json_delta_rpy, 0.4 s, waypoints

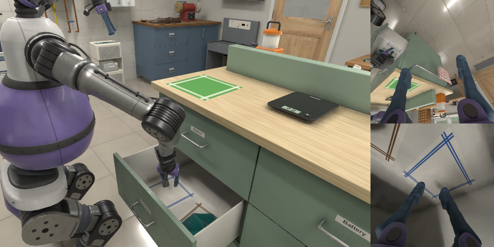R 388 -316 480, 24 15 -96, -55 84 0, 34. L 422 239 1058, 30 -16 -94, 47 88 0, 100. Camera -92 -981 1222, 56 68 -47, 78 -63 3

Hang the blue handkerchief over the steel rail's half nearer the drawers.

{"right": {"position": {"x": 68.8, "y": -31.9, "z": -69.4}, "rotation": {"roll": 4.8, "pitch": -7.6, "yaw": 8.8}}, "left": {"rotation": {"roll": 0.1, "pitch": -0.1, "yaw": 0.1}}}
